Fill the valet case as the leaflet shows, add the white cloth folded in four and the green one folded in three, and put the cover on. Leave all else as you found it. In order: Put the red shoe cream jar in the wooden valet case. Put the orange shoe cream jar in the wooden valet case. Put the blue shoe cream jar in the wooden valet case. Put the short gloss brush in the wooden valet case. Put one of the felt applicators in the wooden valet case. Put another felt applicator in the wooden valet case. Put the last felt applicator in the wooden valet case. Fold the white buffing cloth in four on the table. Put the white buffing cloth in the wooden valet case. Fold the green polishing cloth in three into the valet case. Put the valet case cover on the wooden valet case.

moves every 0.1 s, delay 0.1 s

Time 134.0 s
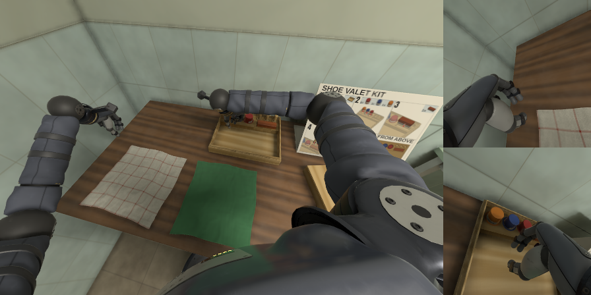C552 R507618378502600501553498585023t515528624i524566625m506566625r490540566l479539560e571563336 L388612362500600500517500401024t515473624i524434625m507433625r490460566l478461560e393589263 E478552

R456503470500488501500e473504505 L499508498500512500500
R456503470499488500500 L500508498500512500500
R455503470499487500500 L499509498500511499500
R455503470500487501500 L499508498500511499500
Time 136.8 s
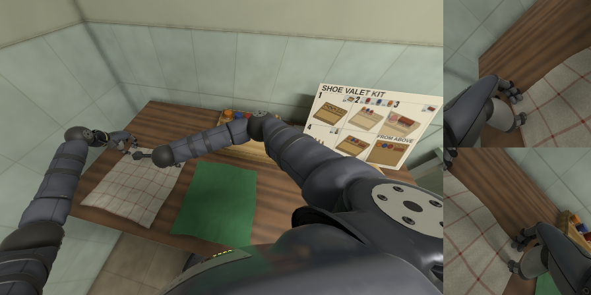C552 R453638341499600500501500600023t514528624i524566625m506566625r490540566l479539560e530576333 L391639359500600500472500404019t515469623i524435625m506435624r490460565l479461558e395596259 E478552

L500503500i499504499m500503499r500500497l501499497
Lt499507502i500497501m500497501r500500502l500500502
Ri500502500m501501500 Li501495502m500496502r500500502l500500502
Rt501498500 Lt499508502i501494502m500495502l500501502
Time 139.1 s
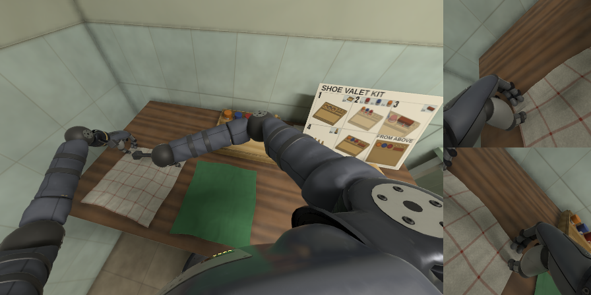C552 R452638341500600500501500600014t515532624i524561625m506561625r490540566l479539560e530576333 L390639359500600501472501404015t515469625i524438626m506439625r490460566l479461560e395596260 E478552

Rt500499500i500496500m500495500 Lt500495500i500506500m500505500
Ri500496500m500495500 Lt500494500i500506500m500506500
Ri500496500m500495500 Lt500493500i499507500m500506500
Ri500496500m500495500 Lt500493499i499508499m500506499
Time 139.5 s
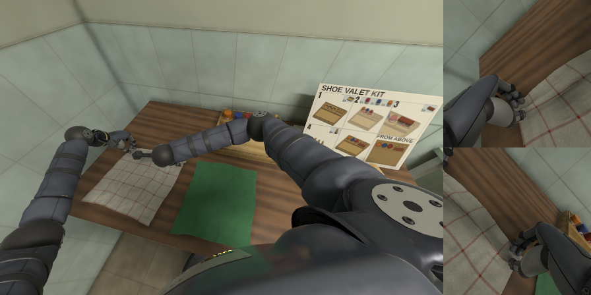C552 R452638342500600500501500600008t515532624i524555625m506555625r490540566l479539560e530576333 L390638359500600501472501404005t514464625i524444626m506445626r490460566l479461560e395596260 E478552

Ri500496500m500495500 Lt501498499i499508498m500506499
Ri500496500m500495500 Li500507498m500506500
Ri500496500m500495500
Ri500496500 Lt501490497i498504498m500503498r500500499l500500499
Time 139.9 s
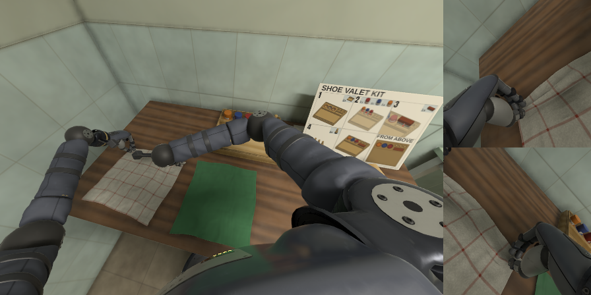C552 R452638342500600500501500600003t515532624i524550625m506549625r490540566l479539560e530576333 L390638360500600501472501404000t515465625i525451625m506451626r490460566l479461560e395596260 E478552

Rt500502500i500498500m500499500 Lt502479493i497507497m499506495r500500497l500500497
Rt501513497i498496499m499496498r500501499l500500498 Lt503471488i496511495m498510493l501500497
Rt502522493i497492496m499491495r500500497 Lt503472488r500500497
R500502499t503527490i496489495m499488493l501500497 L499503500r500500497l501499498
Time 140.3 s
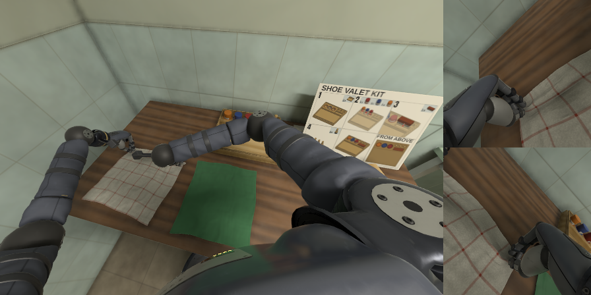C552 R452638342500600500501500600000t515533624i523548625m507548625r490540564l479539558e530576333 L390639359500600500472500404000t516460624i525451625m503453623r490460563l479461557e395596260 E478552

R499494498m498488493r500500497 L499494498r500500497l501499498
R498486498i497488495r500500497l501501497 L499484497t503485493m502504498r500500497l500500498
R498480496t503526490m499487493r500500497 L500479496i496509496r500500497l500500498
R498481495r500500497l500500498 L500481495l500500498
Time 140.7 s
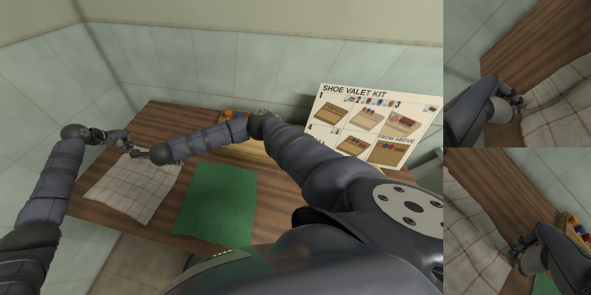C552 R452633340500600500501500600000t515534624i525547625m506548625r491540560l479540555e530574333 L390634357500600500472500404000t517450620i525453625m506455622r490460560l479460554e393595258 E478552

R498484496t503527489r500500497l500500498 L500485496t501486493i495511495m499507496r500499498l500499498
R499489498t504527489l500500498 L500489497t501485493l500499498
Rr499501498l500501498 Lt501488494i494507496m499505497
Lt501487494i495507496r499499499l500499499
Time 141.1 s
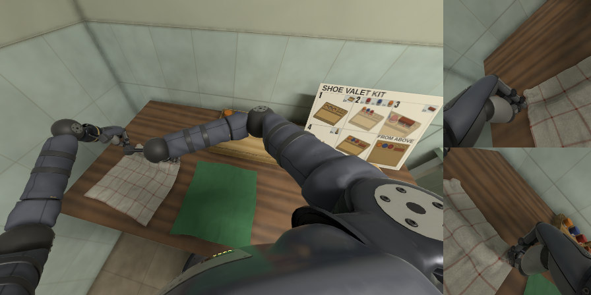C552 R452628339500600500501500600000t514535624i525545624m506547625r490540558l479540552e530573334 L390629356500600500472500404000t516449621i525453625m505456622r491459558l479459552e392594257 E478552

R500500500r500501499l500501499 L500500500t501494497i496504497m500502499r499499498l500499498
Rr500502499l500501499 Lt499501499i499503499m500499501r500499497
Lt498508502i500500501m500496503r500499498l500499499
Lt498508502i500500501r500499501l500500501
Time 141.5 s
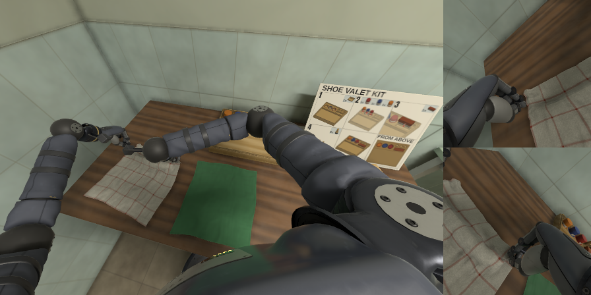C552 R451628339500600500501500600000t514535624i525545624m505547625r490542556l478541551e529573334 L390629356500600500472500404000t516449620i525451625m505455622r490458555l478458550e392594257 E478552

Rr500501499 Lt497508502i501499501m500495503
L501499502t497513502i501494501m500489503r500502502l501501503
L501498503t497521502i502486502m500481504r500501504l500501504
L500498503t496524503i501483502m500478504r500501506l501502507
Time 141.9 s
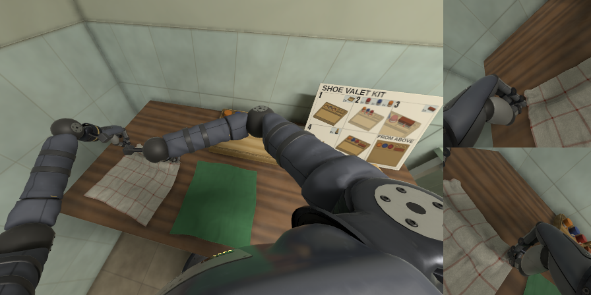C552 R451628339500600500501500600000t514535624i525545624m505547625r490543556l478542551e529573334 L390628357500600500472500404000t515458621i527444627m505447624r490459558l478459553e392593258 E478552

L500498503t498516502i500487501r500501505l501502506
L500498503i499494499r500500502
L500499503i498498499m501499500r500500502l500500502
L500499502t501500501i498500499r500500502l500500501
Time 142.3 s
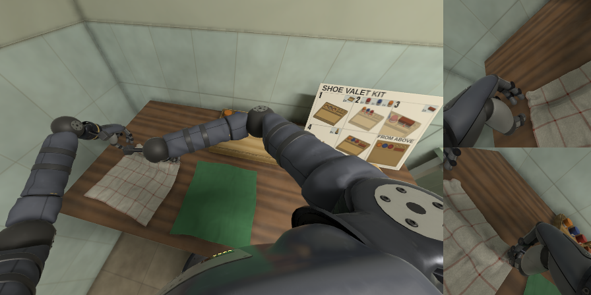C552 R451628339500600500501500600000t514535624i525545624m505547625r490543556l478542551e529573334 L390628358500600500472500404026t513474623i526432627m505433626r490460563l479461559e392593259 E478552

L501499502
Lr500500502
hold
Lt501499500i499501499m500500499
hold
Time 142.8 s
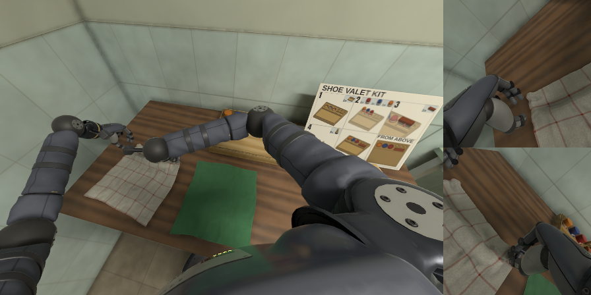C552 R451628339500600500501500600000t514535624i525545624m505547625r490543556l478542551e529573334 L391627359500600500472500404025t514473624i524433626m506434625r490460566l479461559e393592259 E478552

L503503500t501499501
L510510501500501500500
L516517502500503500500
L516522503500503500500
L513522502500502500500
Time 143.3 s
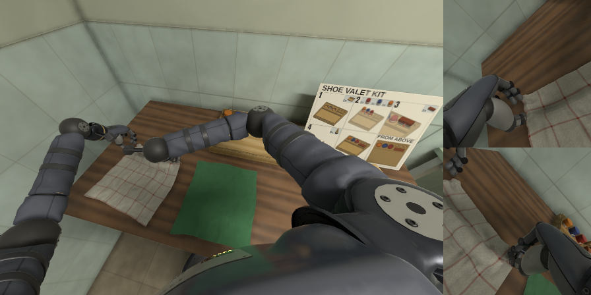C552 R451628339500600500501500600000t514535624i525545624m505547625r490543556l478542551e529573334 L395633359500600500470500405024t515473625i523434625m506434625r490460566l479461559e395595260 E478552

L507519501
L502513500
L500506500
L500506499500501500500
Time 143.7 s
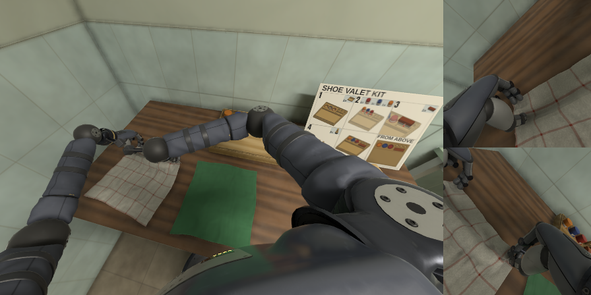C552 R451628339500600500501500600000t514535624i525545624m505547625r490543556l478542551e529573334 L398639360500600500469500405024t515473625i523434625m506434625r490460566l479461559e397597260 E478552

hold
hold
hold
Lt501494499i500504500m500504500
hold
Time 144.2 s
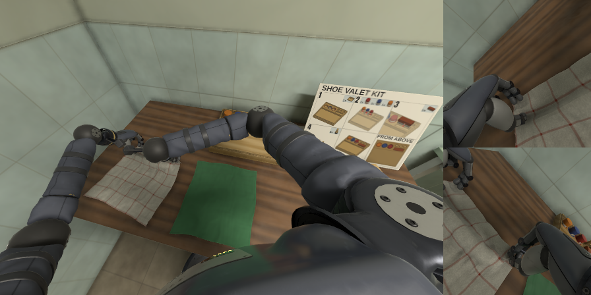C552 R451628339500600500501500600000t514535624i525545624m505547625r490543556l478542551e529573334 L398639360500600500468500405023t515473625i523435625m506434625r490460566l479461559e397597260 E478552

Lt500494500i500504500m500504500
Li500504500m500504500
Lt500497500i500504500m500504500
Lt500496500i500504500m500504500
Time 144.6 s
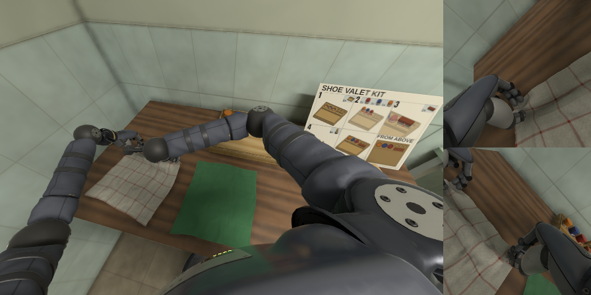C552 R451628339500600500501500600000t514535624i525545624m505547625r490543556l478542551e529573334 L398639360500600501468501405012t515467624i523440625m506440625r490460566l479461559e397597260 E478552

Lt500495500i500504500m500504500
Li500504500m500504500
Lt500494500i500505500m500504500
Lt500494499i500505500m500504500
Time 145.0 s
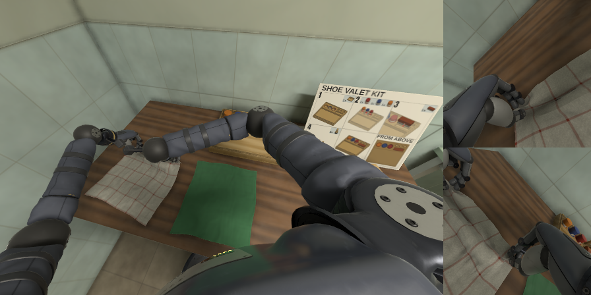C552 R451628339500600500501500600000t514535624i525545624m505547625r490543556l478542551e529573334 L398639360500600500468500405006t515465625i524444625m506444625r490460566l479461559e397597260 E478552

Lt500493499i500505500m500504500
Lt500497499i500506499m500505500
Li500506499m500505500
Li500505499m500505500
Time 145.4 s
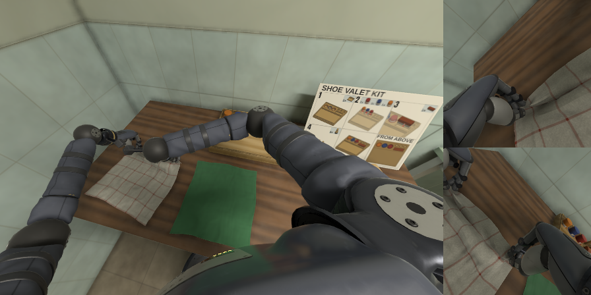C552 R451628339500600500501500600000t514535624i525545624m505547625r490543556l478542551e529573334 L398638360500600501468501405000t515464625i524449626m506449626r490460566l479461559e397597260 E478552

Lt501489497i498503499m500503498
Lt502479493i497507497m499507496r500500497l500500498
Lt503470488i496511495m499511493l501500497
Lt503470487r500500497
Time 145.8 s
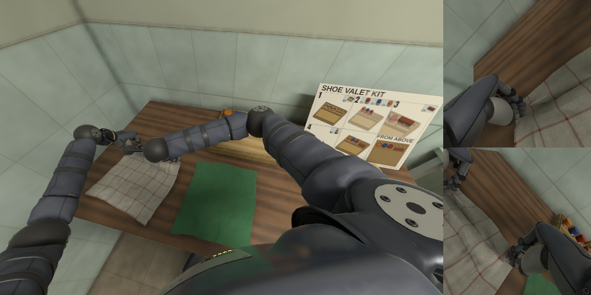C552 R451628339500600500501500600000t514535624i525545624m505547625r490543556l478542551e529573334 L398639360500600500468500405000t515462625i524451625m505451625r490460564l479461558e397597260 E478552

R500500501500501500500 L499503499i496512495r500500497l501499497
R499500501500502500500 L499494498r500500497
R499500501500502500500 L499486497t504473488r500500497l500500498
R499500501500502500500 L499480496r500500497l500500498
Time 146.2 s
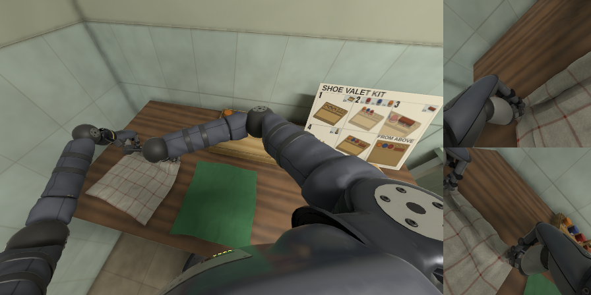C552 R451628339500600500503500600000t514535624i525545624m505547625r490543556l478542551e529573333 L398637359500600500468500405000t514460624i522451625m503452624r490460561l479460555e397597259 E478552

R500500500500502500500e497497500 L499481495l500500498
R500500500500502500500 L500484496r500499498l500499498
L500488497l500499498
Lr499499499
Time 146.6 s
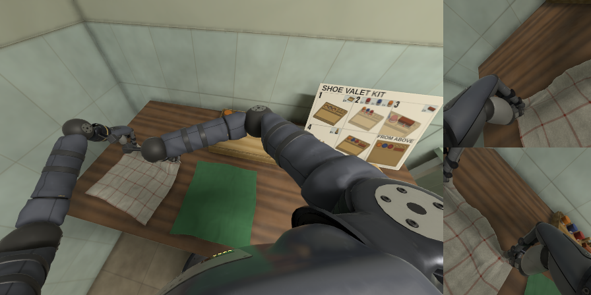C552 R451628339500600500506500600000t514535624i525545624m505547625r490543556l478542551e528572333 L398629357500600500468500405000t514460624i521451625m503452624r491459558l479459552e394595258 E478552

Lr499499499l500499499
hold
Lr500499499
Lr500499499
L500499499r500498499
R500492499 L499491498500499500500
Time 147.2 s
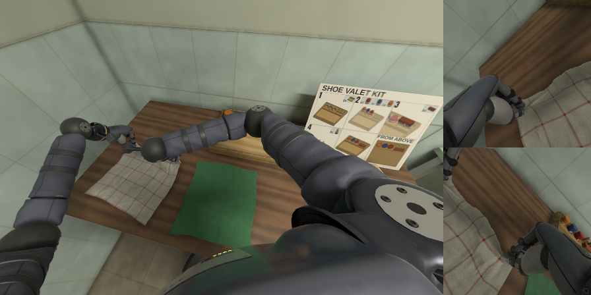C552 R451628339500600500506500600000t514535624i525545624m505547625r490543556l478542551e528572333 L398629357500600500468500405000t514460624i521451625m503452624r490457556l478458551e394595258 E478552

R500481497 L498481496
R500469496500498500500 L496469494500498500500
R500460495500497500500e501478506 L495460491500497500500
R501453495500497500500e498464507 L494454490500497500500
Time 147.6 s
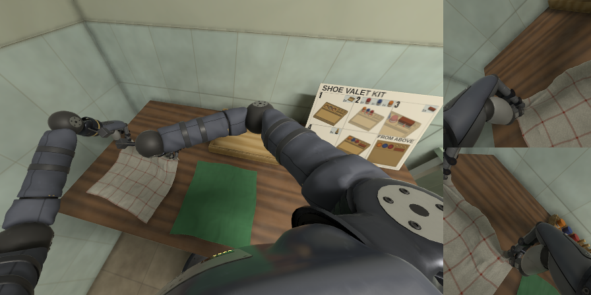C552 R451616338500600500504500600000t514535624i525545624m505547625r490543556l478542551e528566335 L396616355500600500471500404000t514460624i521451625m503452624r490457556l478458551e390592257 E478552

R501451494e498449507 L495452489500498500500
R500451494500498500500e498442504 L494451489500497500500e495490501
R500451494500497500500e500446500 L494451490499497500500e489478503
R501451496499496499500e503451498 L494450491499497500500e487473504
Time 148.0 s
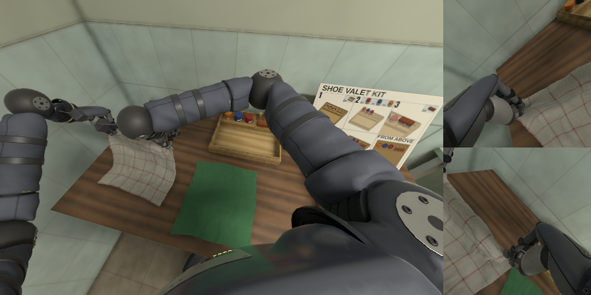C552 R451597335500600500500500600000t514535624i525545624m505547625r490543556l478542551e528549337 L394598351500600501474501403000t514460624i521451625m503452624r490457556l478458551e388587258 E478552

R501451500499496499500e506456496 L493450493500496500500e491474507
R500456512500494500500e510461495 L493456500500494499500
R498462526500492500500e515472497 L491462509500492500500i498513494
R498473539500490500500e516489501 L491474519499490500500
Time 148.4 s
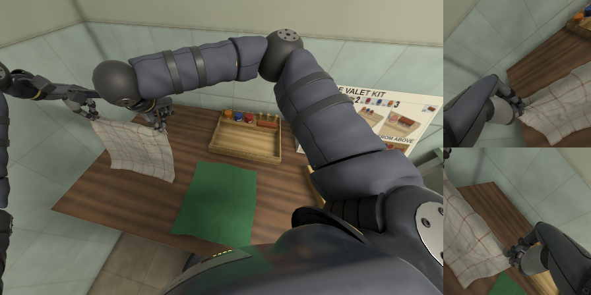C552 R451575340500600500491500600000t514535624i525545624m505547625r490543556l478542551e532526335 L390575350500600500484501401000t514459624i521450626m503452624r490457556l478458551e384573263 E478552

R498485548500489500500e516501504 L492485526499489500500
R497494553500489500500e511510505 L493493529500489501500
R496498555500489500500 L493496529501489501500
R496499552500489500500 L493497528501489501500
